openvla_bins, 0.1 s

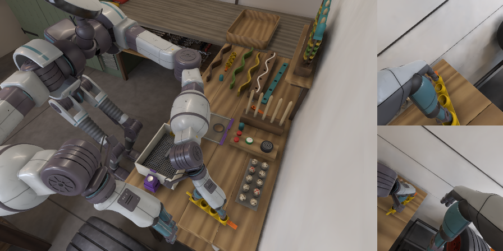R -106 242 573, 1 63 78, 90 34 -28, 119, tips 21 -14 152, 30 130 154, 6 130 155. L 77 301 819, 2 62 78, -80 -46 38, 64, tips 21 -1 154, 22 -115 155, 9 -54 85. Base. Camera 880, -2 -63 -78

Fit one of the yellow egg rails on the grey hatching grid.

128 128 128 128 128 128 255 128 128 128 128 128 128 128 128 128 128 128 127 128 128 128 105 128 128 128 128 128 128 128 128 128 128 128 128
